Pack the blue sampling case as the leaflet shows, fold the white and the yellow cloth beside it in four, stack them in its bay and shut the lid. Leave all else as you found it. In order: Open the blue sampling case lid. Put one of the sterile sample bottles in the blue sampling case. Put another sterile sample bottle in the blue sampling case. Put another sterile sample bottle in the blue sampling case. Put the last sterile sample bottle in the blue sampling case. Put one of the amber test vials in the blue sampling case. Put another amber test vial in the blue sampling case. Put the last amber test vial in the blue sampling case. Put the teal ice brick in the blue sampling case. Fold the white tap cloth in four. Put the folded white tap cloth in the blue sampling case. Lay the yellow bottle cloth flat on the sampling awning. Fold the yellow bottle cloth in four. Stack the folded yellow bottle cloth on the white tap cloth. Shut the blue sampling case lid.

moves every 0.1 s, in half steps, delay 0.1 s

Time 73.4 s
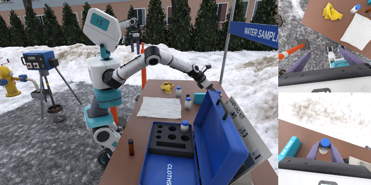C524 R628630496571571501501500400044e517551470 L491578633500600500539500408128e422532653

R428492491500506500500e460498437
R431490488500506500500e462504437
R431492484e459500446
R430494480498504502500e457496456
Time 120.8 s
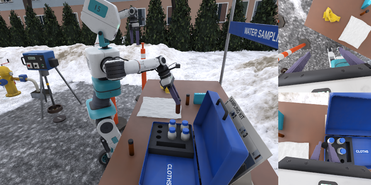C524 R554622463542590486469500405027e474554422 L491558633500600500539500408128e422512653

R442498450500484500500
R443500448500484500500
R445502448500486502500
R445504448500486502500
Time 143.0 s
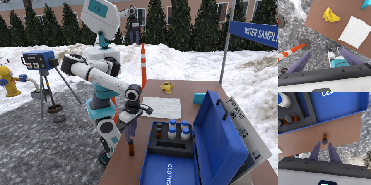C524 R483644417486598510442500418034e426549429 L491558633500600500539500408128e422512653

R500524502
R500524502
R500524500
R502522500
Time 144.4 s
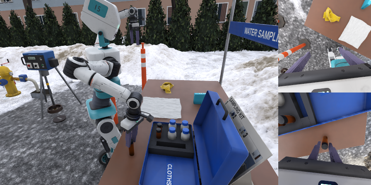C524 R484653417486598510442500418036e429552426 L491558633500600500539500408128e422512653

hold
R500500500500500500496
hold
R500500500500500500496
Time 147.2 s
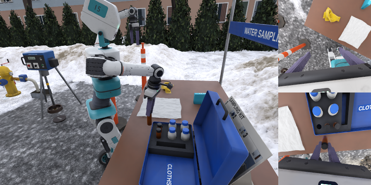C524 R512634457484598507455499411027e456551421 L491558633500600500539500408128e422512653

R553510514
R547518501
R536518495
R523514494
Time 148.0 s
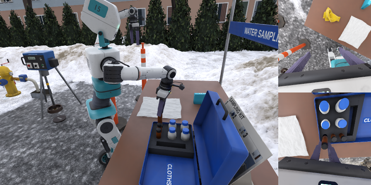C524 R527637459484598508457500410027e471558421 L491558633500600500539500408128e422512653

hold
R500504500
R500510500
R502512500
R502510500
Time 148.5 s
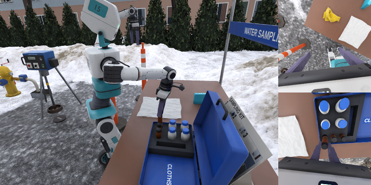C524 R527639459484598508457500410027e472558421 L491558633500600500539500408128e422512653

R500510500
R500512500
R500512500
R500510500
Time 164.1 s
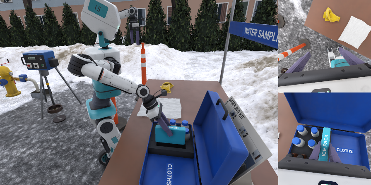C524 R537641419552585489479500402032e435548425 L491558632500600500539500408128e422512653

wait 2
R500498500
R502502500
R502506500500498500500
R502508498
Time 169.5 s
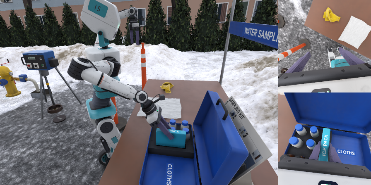C524 R538646419558581488480500402032e434552424 L491558633500600500539500408128e422512653

R498498500500500500500
hold
hold
hold
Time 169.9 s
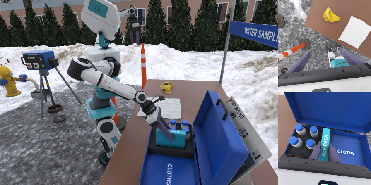C524 R538646419558581488480500402032e434552424 L491558632500600500539500408128e422512653

hold
hold
R502496500500500502500
R504498499501500504500
R508500499501500504500
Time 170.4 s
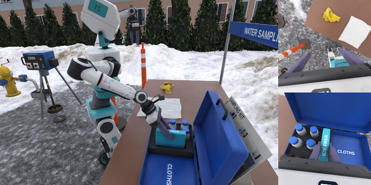C524 R538646419558581488480500402032e435552424 L491558632500600500539500408128e422512653

R508500499
R506498499
hold
R500496500
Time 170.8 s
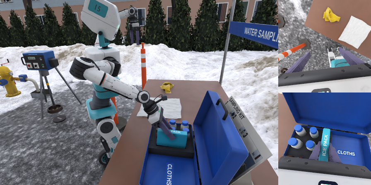C524 R539646418556582489480500402032e437552423 L491558632500600500539500408128e422512653

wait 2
R498498500
R498500500500500498500
R496500503499500496500
R496500503499500494500
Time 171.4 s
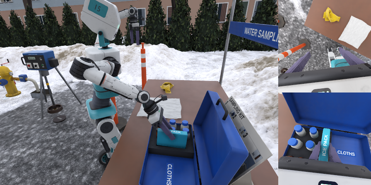C524 R539646418556582489480500402032e437552423 L491558633500600500539500408128e422512653

R496500501499500494500
R496500501499500494500
R498502500
R498506500
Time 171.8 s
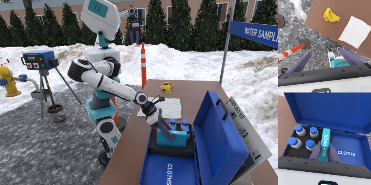C524 R539647419560579488480500402032e434554424 L491558632500600500539500408128e422512653

R498508500
R498508500
R500508500
R500508500
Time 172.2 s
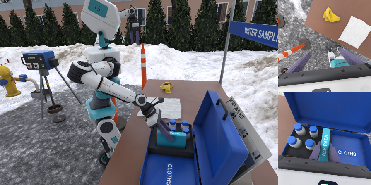C524 R539649419560579488480500402032e434556423 L491558632500600500539500408128e422512653

R498510502
R498510502
R500508500
R500508500
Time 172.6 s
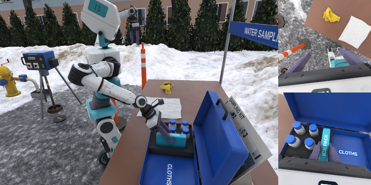C524 R539652419560579488480500402032e434558423 L491558632500600500539500408128e422512653

R498508502
R498508502
R498508500
R500508500
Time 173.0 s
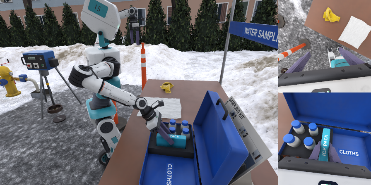C524 R539654419560579488480500402032e435560422 L491558633500600500539500408128e422512653

R500508500
hold
hold
hold
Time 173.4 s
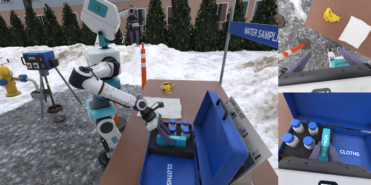C524 R539655419561579488480500402032e435561422 L491558633500600500539500408128e422512653

R500498500500500500500
hold
hold
hold
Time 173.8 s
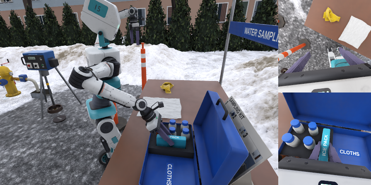C524 R539655419561579488480500402032e434561422 L491558633500600500539500408128e422512653

hold
R500500500500500500510
R500500500500500500507
hold
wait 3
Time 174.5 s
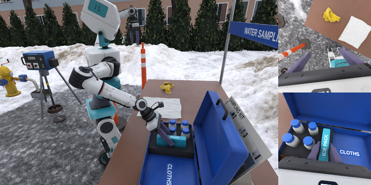C524 R539655419561579488480500402039e435561422 L491558633500600500539500408128e422512653

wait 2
R498486500
R494466501500500502500
R488446504
R485430506503502504500e485436522
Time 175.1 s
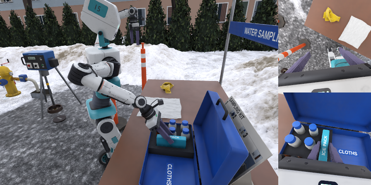C524 R538650419560579488480500402039e434558423 L491558633500600500539500408128e422512653

R478426514504510512500e490430526
R471432525505514519500e498432527
R469444535506516523500
R474454540508516525500
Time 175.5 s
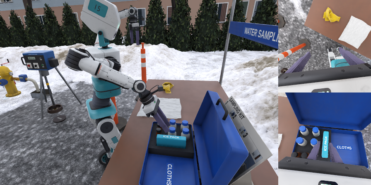C524 R532634423550585486472500404039e432543428 L491558633500600500539500408128e422512653

R486470541510518523500
R498484541509518521500
R505492544511520519500
R507494545511520519500
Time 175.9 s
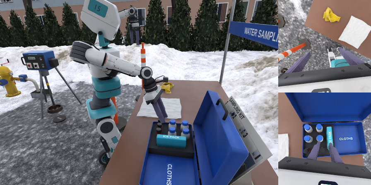C524 R530628432532594486459500409039e438536430 L491558633500600500539500408128e422512653

R509496547509520519500
R509498547509520517500
R506500542508516513500
R505500530505510509500
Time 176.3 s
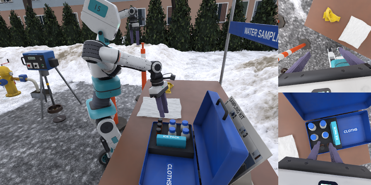C524 R531627443517598489445500416039e451535428 L491558633500600500539500408128e422512653

R502500516503504506500
R501500506502502502500
hold
hold
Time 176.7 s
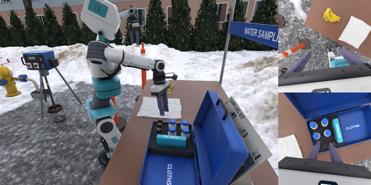C524 R531628446513599490442500418039e456536427 L491558633500600500539500408128e422512654

R502500500
R504500501 B500500498
R505500503500498500500 L504500497 B500500495
R505500505 L505500495500502500500 B500500492
R508500509500498500500 L507500493 B500500489
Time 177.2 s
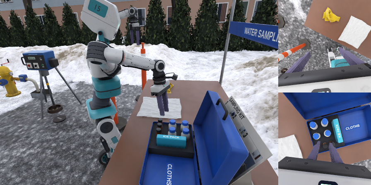C524 R531627445513599490442500419039e456536427 L492558632500600500538500408128e423512653

R512500512500496500500 L507500495500502500500 B500500487
R515502516500496500500 L507500495500504500500 B500500484
R518500519500496500500 L507500495 B500500482
R521500522500494500500 L507500494500502500500 B500500480
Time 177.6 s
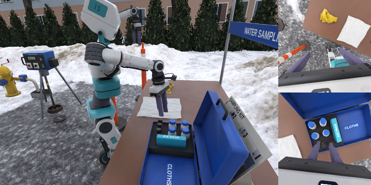C524 R530628444513599490441500419039e454537425 L496558628500600500532500405128e429512653

R524500525500492500500 L505500495 B500500479
R525500527500492500500 L503500495 B500500478
R528500528500492500500 L503500497 B500500478
R529500531499492498500 B500500479
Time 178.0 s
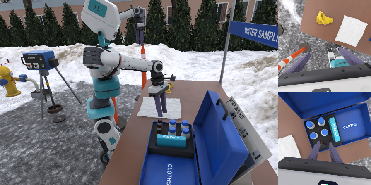C524 R528627442513599490440500420039e453540421 L503558622500600500525500403128e437511651

R530500533500492500500 L500500500 B500500480
R530500530500492500500 B500500481
R528502529502492499500 L499500503 B500500482
R524500528502492499500 L497500503 B500500484
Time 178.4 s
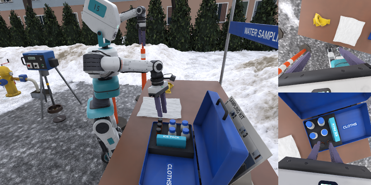C524 R528627442513599489440499420039e453546417 L507558616500600500519500402128e443511650

R524500525500494500500 L496500506 B500500487
R521500522500494500500 L494500507500498500500 B500500490
R518500519 L495500508500496500500 B500500493
R515500516499496498500 L493500509
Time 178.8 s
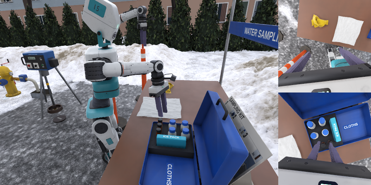C524 R529628443513599490441500420039e454553415 L510558614500600500515500401128e447512650

R511500513 L493500509500498500500
R510498509500496500500 L495500509500498500500
R507500506 L495500504500498500500
L496500501
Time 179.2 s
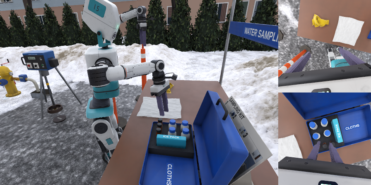C524 R532627445514599491442500418039e458559414 L508558615500600500517500401128e446512651

R501500502
hold
hold
hold
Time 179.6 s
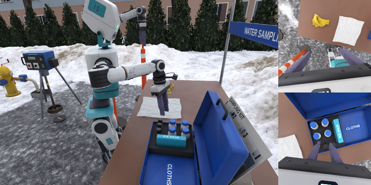C524 R532627446514599491443500418039e458560414 L508558615500600500517500402128e446512651

E508507
E532526
E565552
E593575
E606585
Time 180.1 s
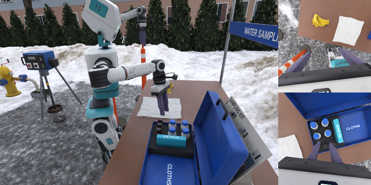C524 R532627446514599491443500418039e458560414 L508558615500600500517500402128e446512651

E599579
E572558
hold
hold
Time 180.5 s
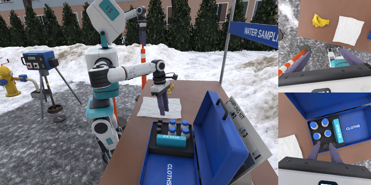C524 R532627446514599491443500418039e458560414 L508558615500600500517500402128e446512651

hold
hold
hold
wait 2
B500500496
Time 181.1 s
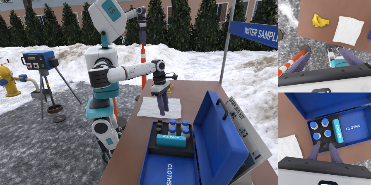C524 R532627446514599491443500418039e458560414 L508558615500600500517500402128e446512651

B500500483
B500500466
R498500498 B500500451
L501500496 B500500441
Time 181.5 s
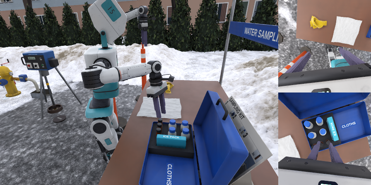C524 R524627438513599490437500422039e451560412 L513558609500600500510500401128e451512650

R498500498 B500500437
B500500440
B500500448
B500500461
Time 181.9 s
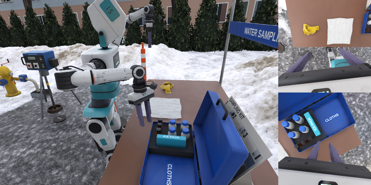C524 R502627421511599488424500435039e425559409 L523558591500600500492500400128e470512643

R500500502 L500500502 B500500478
R502500502
R502500502 L500500504
hold
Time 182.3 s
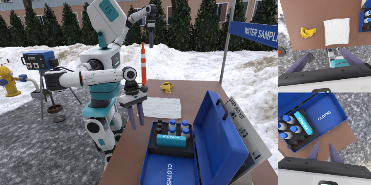C524 R495627417510599487420500440039e415559409 L525558585500600500486500401128e478512639

hold
R500500500
hold
hold
R507500509500500500503 L504508500500504500460
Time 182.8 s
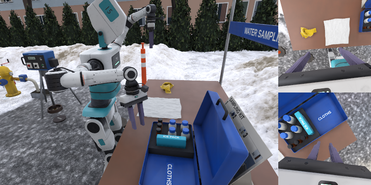C524 R495627417510599487420500440039e415560409 L525558585500600500486500401128e477512639

R514500519502502502500 L510518497500510500460e519514506
R520504526502506502500e547616490 L516528495500514500460e529524509
R525506532502508502500e562634498 L522534494500518500500
R532504543504508502500e575606509 L526542494500522500460
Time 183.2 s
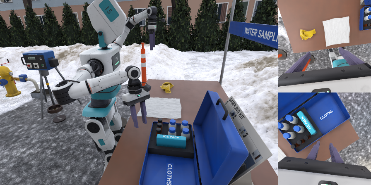C524 R499628422509599488418501442042e421573407 L528563585500600500478500402116e481515640

R537506551504508504500e582566515 L528550493500526500460
R543506556504510504500e578538515 L532556493500530500460
R546508558504510502500e574522517 L533560491500530500460
R545510558504510502500e568512518 L533560489500530500471
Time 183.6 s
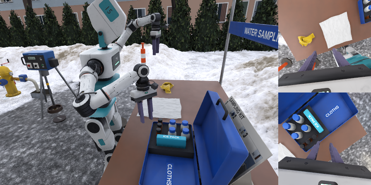C524 R507629433506599491415500448042e438590410 L534574583500600500458500409061e487520640

R545512558504510502500e564504518 L533560489500530498500
R545514558506510501500e560496519 L535562491498530498500
R545514558506510501500e556492519 L535562491498530500500
R545514558506508501500e554490521 L535562491500530500500
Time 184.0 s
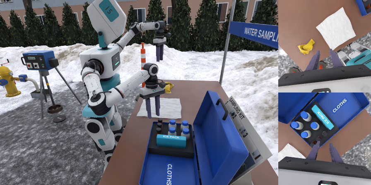C524 R516631444504600493411500454042e453591414 L541586581500600500440500420043e494525639

R545516556506508501500e552488523 L535564489500532498500
R545518556506510501500e550484524 L533564489500530498500
R545518556506510501500e551480525 L533564489500530500500
R547516556506512501500e551482529 L535566489500530500500
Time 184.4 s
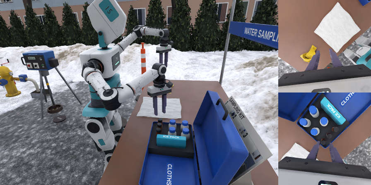C524 R528635459501600497408500462042e465589419 L549602579500600500421500438043e501532636

R547518556504514502500e549490534 L537566491500530498500
R547520554502518500500 L537566491500530498500
R547522552502522498500 L535566489500530500500
R547524552502524498500 L535566489500530500500
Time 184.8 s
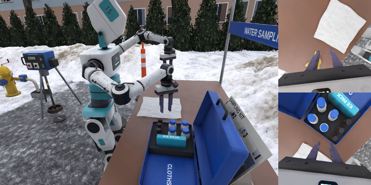C524 R538639471499600500404499473042e477587427 L558617576500600500409500459043e507539632

R547526550500524500500 L535566489500532498500
R545530550500522500500 L535568489498530498500e524538476
R545532550500522498500 L537570489498530498500e523538470
R545532548500522498500 L537570487500530498500e523544468
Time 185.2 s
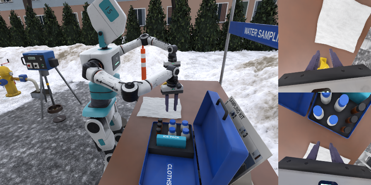C524 R548646482499600500400499491042e487589439 L565632574499600500402499481043e513549627

R546534546500522498500 L537570485500530498500e521546466
R542534544500522498500 L535568485500530500500
R540532543500520498500 L533564487500528500500
R533528535502518498500 L529556487500524498500
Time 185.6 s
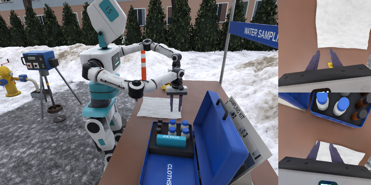C524 R558653492499600500400499508042e494591451 L573648571499600500400499505043e518559618

R529524528502516498500 L523548490500520498500
R522520522500512500500 L519536492500514498500
R516514517500508500500 L514526495500510498500
R509506509 L508514497
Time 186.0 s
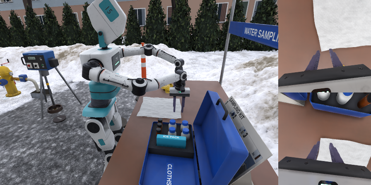C524 R564658498499600500402499519042e498592462 L578658568499600500402499518043e520568611

hold
hold
L500500500500500500500
hold
R500502500
